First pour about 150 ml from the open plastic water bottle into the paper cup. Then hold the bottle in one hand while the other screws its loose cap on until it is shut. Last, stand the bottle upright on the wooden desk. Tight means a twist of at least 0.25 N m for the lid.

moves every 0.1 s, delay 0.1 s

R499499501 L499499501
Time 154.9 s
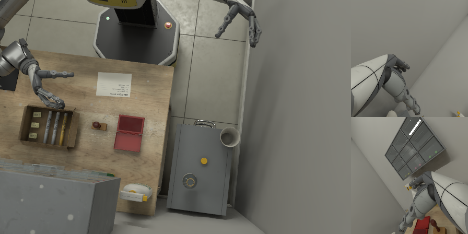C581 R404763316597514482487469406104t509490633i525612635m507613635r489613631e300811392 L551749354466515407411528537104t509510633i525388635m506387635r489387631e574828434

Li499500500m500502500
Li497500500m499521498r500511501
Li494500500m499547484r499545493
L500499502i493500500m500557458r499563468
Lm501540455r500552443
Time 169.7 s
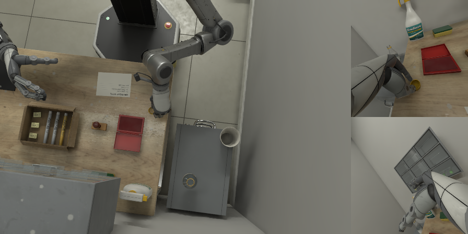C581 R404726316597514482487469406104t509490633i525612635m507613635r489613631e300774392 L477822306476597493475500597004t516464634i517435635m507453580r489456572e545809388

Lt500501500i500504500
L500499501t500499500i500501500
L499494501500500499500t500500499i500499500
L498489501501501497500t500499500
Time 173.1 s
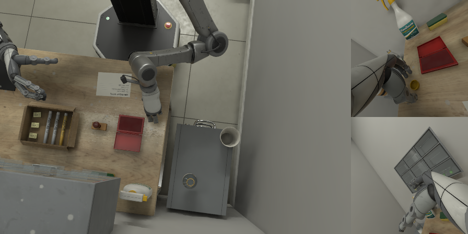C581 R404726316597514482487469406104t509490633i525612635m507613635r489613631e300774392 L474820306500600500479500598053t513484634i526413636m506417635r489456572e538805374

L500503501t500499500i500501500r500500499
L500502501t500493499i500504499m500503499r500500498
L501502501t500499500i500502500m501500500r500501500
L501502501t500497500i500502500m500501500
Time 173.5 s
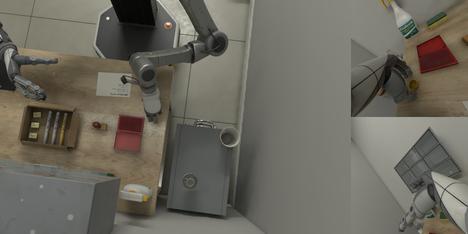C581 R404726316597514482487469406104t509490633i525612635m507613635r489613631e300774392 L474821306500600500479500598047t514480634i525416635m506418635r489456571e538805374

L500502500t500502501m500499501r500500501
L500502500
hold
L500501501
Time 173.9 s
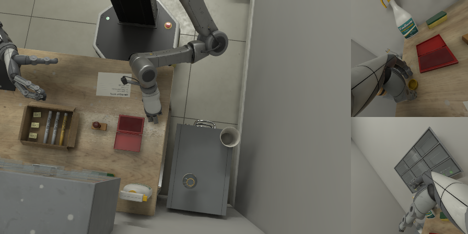C581 R404726316597514482487469406104t509490633i525612635m507613635r489613631e300774392 L474823305500600500479500598046t514480634i525418635m507418635r489457571e538806375

L500501501
L500501501
hold
hold
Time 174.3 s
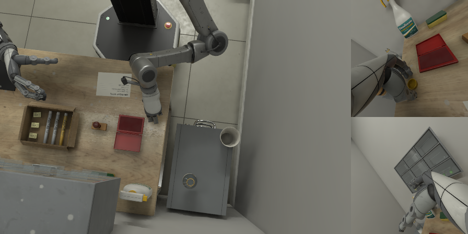C581 R404726316597514482487469406104t509490633i525612635m507613635r489613631e300774392 L474823306500600500479500598046t513481634i525418635m507418636r489457571e538806375

hold
L501501501
L501503501499499501500
L500503501
L500503501
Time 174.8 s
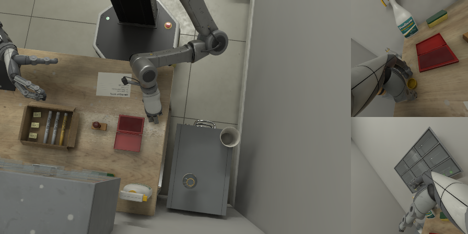C581 R404726316597514482487469406104t509490633i525612635m507613635r489613631e300774392 L474824306499600500478500598046t513481634i525418635m507418636r489457571e538806376

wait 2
Lt500498500i500501500m500501500
Lt501495500i500504500m500505500
Lt501491500i500508500m500508500
Lt502488500i500510500m500510500
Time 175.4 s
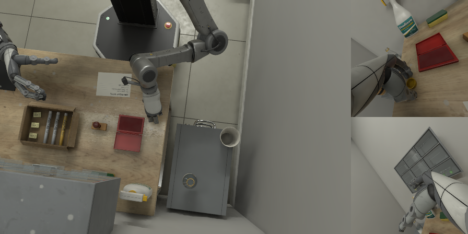C581 R404726316597514482487469406104t509490633i525612635m507613635r489613631e300774392 L474825306499600500478500598044t514480634i525420635m507420636r489457571e538807376

Lt502487500i500511500m500511500
Lt501493500i500505500m500506500
Lt500497499i500501500m500501499
Lt501491497i499503499m500504498r500500499
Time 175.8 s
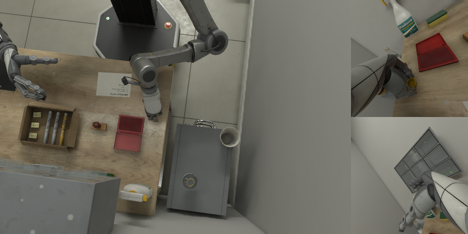C581 R404726316597514482487469406104t509490633i525612635m507613635r489613631e300774392 L474825306499600500478500598026t515472635i526430636m507430636r489457571e538807376

Lt502484495i499506498m500507497r500500497
Lt502481494i499508497m500509496r500500497
Lt502482495r500500497
Lt501482495i499509498r500500497
Lt501482495m499509497r500500497
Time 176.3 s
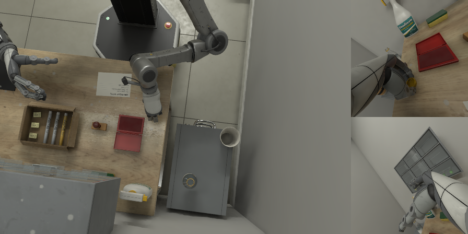C581 R404726316597514482487469406104t509490633i525612635m507613635r489613631e300774392 L474825306499600500478500598024t515470634i526430635m507430635r489456568e538807376

Lt501482495r500500497
Lt501482495r500499497
Lt501482495r500499497
Lt501482495r500499497
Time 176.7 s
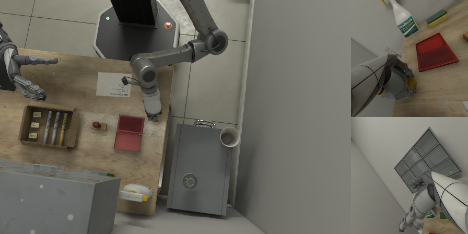C581 R404726316597514482487469406104t509490633i525612635m507613635r489613631e300774392 L474825306499600499478500598023t515470634i526430636m506430635r489456564e538807376

Rr499483501 Lt501482495
Rr499454491 Lt501482495r500499498
Ri501500500r500435460 Lt501482495
Rr501453443 Lt501482495r500498499
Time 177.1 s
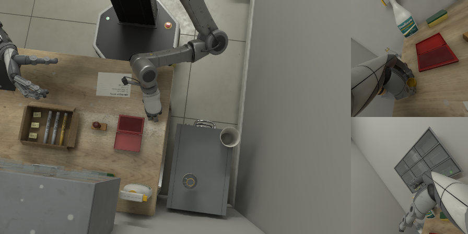C581 R404726316597514482487469406104t509490633i525612635m507613635r488577627e300774392 L474825306499600499478500598023t515470634i526430636m506430635r489455561e538807376

Rr502481454 Lt501482495
Rr501498480 Lt501482495i498509497
Rr500500494 Lt501482495
Lt501482495
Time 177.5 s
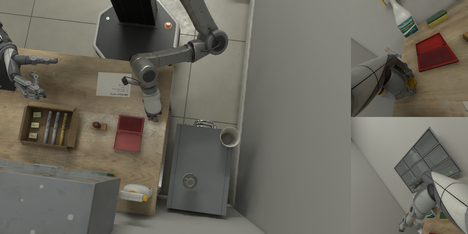C581 R404726316597514482487469406104t509490633i526612635m507613635r489543573e300774392 L474825306499600499478500598023t515470634i526430635m506430635r489453560e538807376

R501498502501499499500 Lt501482495
R504496505503498496500 Lt501482495
R507494509507495492500e502500498 Lt501482495
R510490513512492487500e501499497 Lt501482495
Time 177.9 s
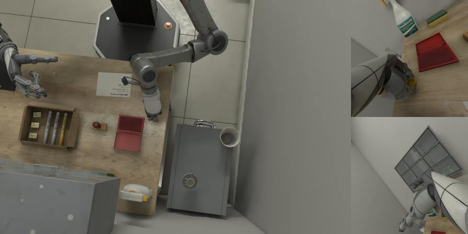C581 R405725317598510485488473404104t509490633i526612635m507613635r489543571e300774392 L474825306499600500478500598023t515470634i525430635m506430635r489453560e538807376

R511486517516489482500e503499496 Lt501482495
R513482519521486478500e503501495 Lt501482495
R512478520527483474500e505500494 Lt501482495
R510475520532481471500e506502493 Lt501482495
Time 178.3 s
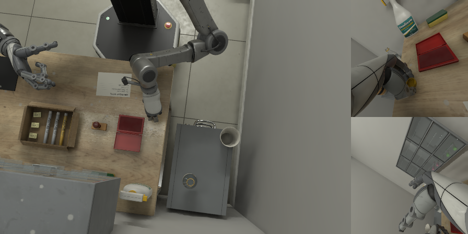C581 R410717324599484502502501400104t509490633i526612635m507613635r489543571e301773391 L474825306499600500478500598023t515470634i525430635m506430635r489453560e538807376

R507473517537480468500e507503492 Lt501482495
R504473511542478466500e508503492 Lt500482495e502497497
R502475504547476465500e509504491 Lt500483495
R500480497552475465500e510505491 Lt500483495
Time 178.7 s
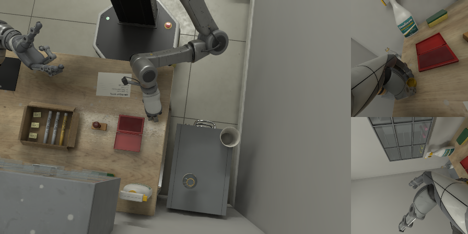C581 R411704330577437506542544421104t509490633i526612635m507613635r489543571e302772388 L474825306499600500478500598023t515470634i525430635m506430635r489453560e539806376

R500487489557474466500e509505491 Lt500482495
R501495482560474467500e510502490 Lt500483495
R504504476563474468500 Lt500483495
R508514474565475469500 Lt500483495
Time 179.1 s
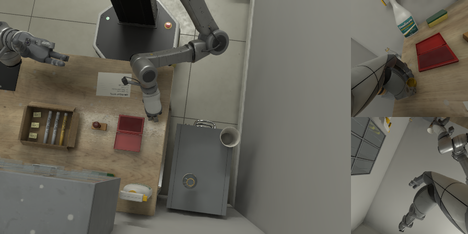C581 R410700322543418462586550491104t509490633i526612635m507613635r489543571e305772384 L474825306499600500478500598023t515470634i525430635m506430635r489453560e539806376

R513524474566476471500 Lt500483495
R517533476566477474500 Lt500483495
R521540481566479477500 Lt500483495
R524545488565481479500 Lt500483495
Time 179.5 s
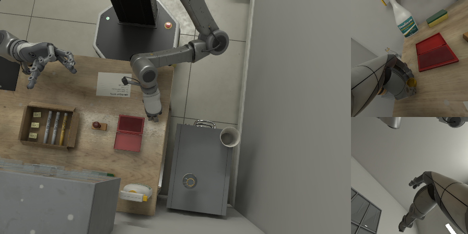C581 R415713309539465415588488546104t509490633i526612635m507613635r489543571e308773380 L474825306499600500478500598023t515470634i525430635m506430635r489453560e539806376

R526546495562483481500 Lt500483495
R527546501559485484500e507500493 Lt500483495
R525544506555487487500e505499494 Lt499483495
R523541511550489490500e504497495 Lt499483495
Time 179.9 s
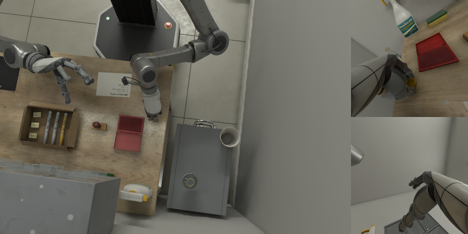C581 R427735307559528424566430526104t509490633i526612635m507613635r489543571e311772377 L474825306499600500478500598023t515470634i525430635m506430635r489453560e539806376

R520535513544491492500e503496495 Lt499483495
R517529514538493494500e503496495 Lt499483495
R513524513531495496500e502497496 Lt499483495
R510518512524496498500e501496497 Lt499483495
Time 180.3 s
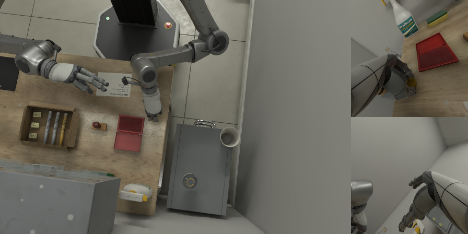C581 R436751313572556460556418485104t509490633i526612635m507613635r489543571e313772376 L474825306499600500478500598023t515470634i525430635m506431635r489453560e539806376

R507512509517497499500 Lt499483495
R504505506509498499500 Lt499483495
R501501503 Lt499483495
Lt499483495
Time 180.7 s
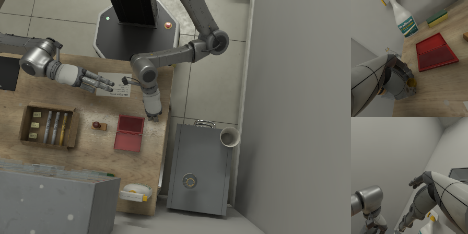C581 R439756317575561475554422470104t509490633i526612635m507613635r489543571e313772375 L474825306499600500478500598023t515470634i525430635m506431635r489453560e539806376

R500499501 Lt499483495
Lt499483495
Lt499483495
Lt499483495
R500499502 Lt499483495
Lt498483495
Lt498483495
Lt498483495
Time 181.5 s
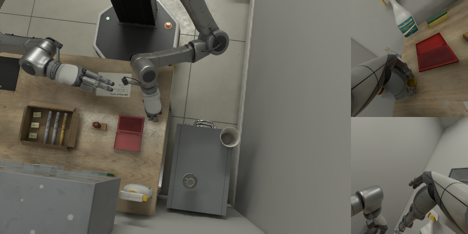C581 R439756317575561475555422470104t509490633i526612635m507613635r489543571e313772375 L474825306499600500478500598023t515470634i525430635m506431635r489453560e539806376

Lt498483495
Rt500502501i500499500 Lt498483495
Rt501506501i500496501m500496500 L500497501500501502500t498483495
Rt501509501i500493500m500493500 L501493500501501505500t498483495m501508497
Rt502510500i500491500m500490500 L501487500501501508500t498483495
Ri500490500m500490500 L501483501502501512500t498483495m500508497
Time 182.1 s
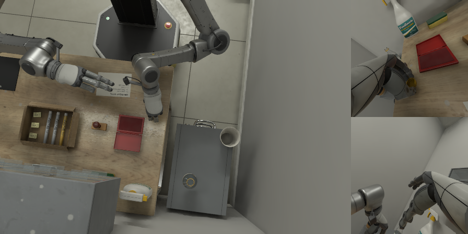C581 R439756317575561475555422470094t510497634i526605636m506607635r489543571e313772375 L474823305495600501479498598024t515470634i525431635m507430635r489453560e540806376

R500498502i500490500m500489500 L501481502503501515500t498483495
Rt500502499i500490500m500489500 L501479501503501516500t498483495
R500499501t501506500i500490500m500489500 L500478501503501517500t498483495
Rt501509500i500496500m500495500 L499478501504501518500t498483495
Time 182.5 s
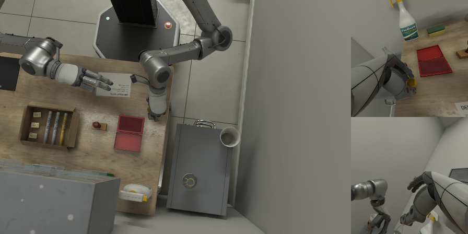C581 R439756317575561475555422470073t511503634i526592636m506593635r489543571e313772375 L474815306473596505482490598024t515470634i525431635m507431635r489453560e543806379

Rt502510500i500495500m500495500 L498478502504501518500t498483495
Rt500503500i500497500 L498478502503501518500t498483495
Rt500513499i499490499m500490498r500501498 L498479502503501518500t498483495
Rt500501500i500499500m500499500r501500500 L497479502503501517500t498483495
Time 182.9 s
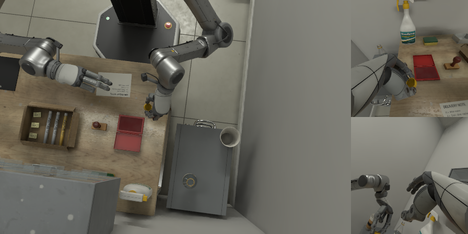C581 R439756317575561475555422470058t512512634i526586636m506586635r489543571e313772375 L472806306449586511487480597024t515470634i525431635m507431635r489453560e544807382

Rt500503500i500499500m500499500 L496480502503501517500t498483495
Rt500498500i500504500m500503501r500500501 L496481502504501518500t498483495
Ri500502500 L495482503504501518500t498483495
L494482503503501517500t498483495
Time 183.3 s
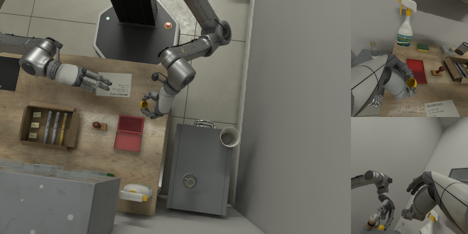C581 R439756317575561475555422470052t513516634i525585635m506585635r489543571e313772375 L470797307429569516495472596024t515470634i525431635m507431635r489453560e543809384

L494482503503501517500t498483495
L493482503503501518500t498483495
L493483503504501518500t498483495
L492484503504501518500t498483495
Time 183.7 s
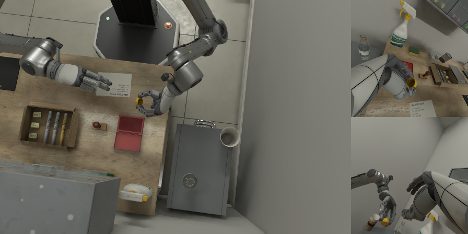C581 R439756317575561475555422470053t513516634i525586635m506585635r489544571e313772375 L466789308415548520504468594024t515470634i525431635m507431635r489453560e540812386

L492484503503501518500t497483495
L491485504503501518500t497483495
L490485504503501517500t497483495
L490486504504501517500t497483495
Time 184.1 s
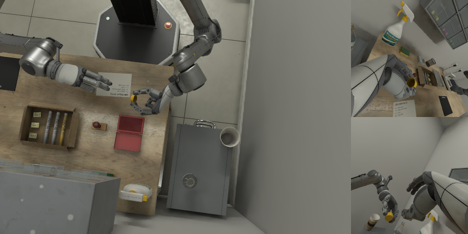C581 R439756317575561475555422470053t513516634i525586635m506585635r489544571e313772375 L463782309406523524515465592024t515470634i525431635m507431635r489453560e535816389

L490487504504501518500t497483495e478513505
L490487504503501518500t497483495e475514506
L489487504503501518500t497483495
L488487504503501518500t497483495
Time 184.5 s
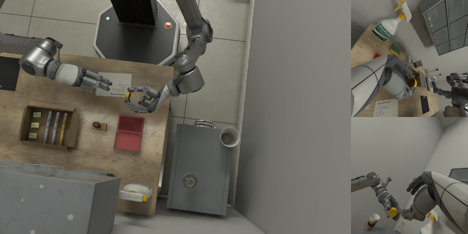C581 R439756317575561475555422470053t513516634i525586635m506585635r489544571e313772375 L458775311403498526525465590024t515470634i525431635m507431635r489453560e526822392

L488489505504501518500t497483495
L488489505504501517500t497483495
L488489505503501517500t497483495
L488490505503501518500t497483495
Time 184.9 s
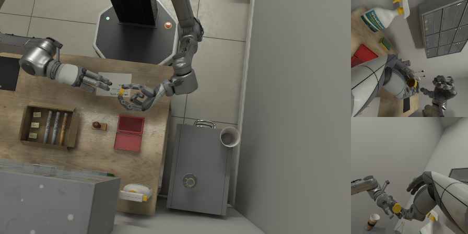C581 R439756317575561475555422470053t513516634i525586635m506585635r489544571e313772375 L453769312408472527535468588024t515470634i525431635m507431635r489453560e516826395

L488491504503501517500t497483495e485506511
L489492504503501515500t497483495e496503510
L491494504503501513500t497483495e502502508
L493496504503501511500t497483495e504502506
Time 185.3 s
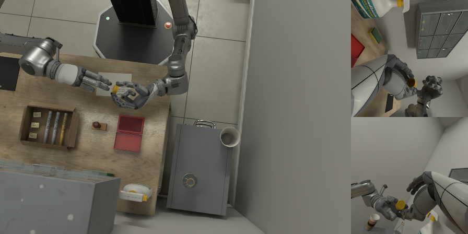C581 R439756317575561475555422470053t513516634i525586635m506585635r489544571e313772375 L449765314418450526544473586024t515470634i525431635m507431635r489453560e510829400

L494496503502500509500t497483495e504501504
L495497502501500507500t497483496e503500503
L497498502501500505500t497483496e501500501
Lt497483495
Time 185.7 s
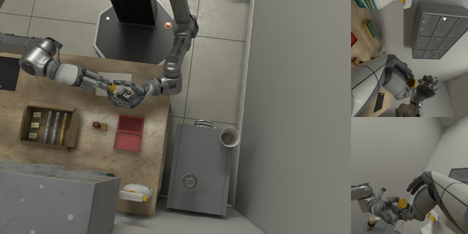C581 R439756317575561475554422470053t513516634i525586635m506585635r489544571e313772375 L447763314425439525547476585024t515470634i525431635m507431635r489453560e511830402

Lt497483495
Lt497483495
Lt497483495
R502501501t500503500i500497500m500497500 Lt497483495
R504503500t500505500i500498500m500498500 Lt497483495
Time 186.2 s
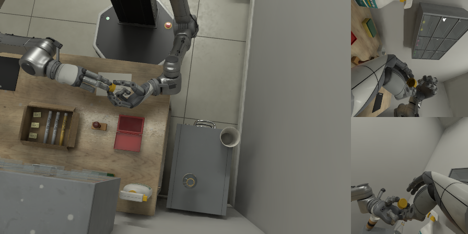C581 R439756317575561475554422470053t513516634i525586635m506585635r489544571e313772375 L447763314425438525547476585024t515470634i525431635m507431635r489453560e511830403

R506504500t500501500 Lt497483495
R507505499t500502500i500498500m500498500 Lt497483495
R507506499499500501500t500500501i500499500m500499500 Lt497483495
R507506499 Lt497483495
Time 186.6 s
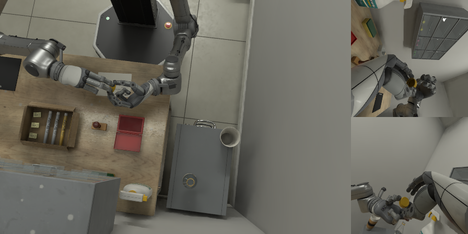C581 R441758316575562475555422470047t513519634i525583635m506582635r489544571e315774374 L447763314425438525547476585024t515470634i525431635m507431635r489453560e511830403

R506504500499499500500 Lt497483495
R504503500t500500499 Lt497483495
R503502500 Lt497483495
Lt497483495
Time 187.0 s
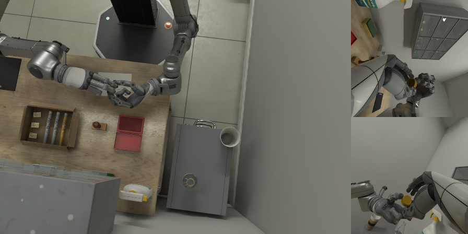C581 R443760315575562475555422472047t513520634i525583635m506582635r489544571e317775373 L447763314425438525547476585024t515470634i525431635m507431635r489453560e511830403

Lt497483495
Lt497483495
Rt500503500i500496500m500496500 Lt497483495
Rt501507501i500493500m500493500 Lt497483495
Rt502510501i500490500m500490500 Lt496483495
Rt502510500i500489500m500490500 Lt496483495
